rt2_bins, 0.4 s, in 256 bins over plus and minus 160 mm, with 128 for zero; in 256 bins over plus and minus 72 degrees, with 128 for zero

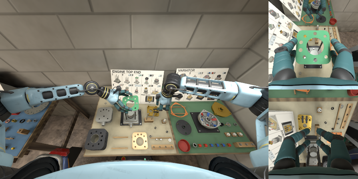R 404 -172 1005, -1 0 -100, -100 -2 1, 16, tips 18 -16 131, 19 16 131, -19 16 131, -19 -16 131. L 406 37 1052, 1 -78 -63, -100 -1 0, 88, tips 19 54 133, 19 -50 134, -19 -58 132, -19 58 132. Base. Head 0 52. Camera 129 0 1526, 62 0 -79, 0 -100 0

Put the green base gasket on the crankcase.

0 128 128 128 128 128 128 217 128 128 128 128 128 128 128 128 128 128 128 128 129 128 120 130 128 127 55 128 128 128 128 128 128 128 128 128 128 128 128 128 128 128 128 128
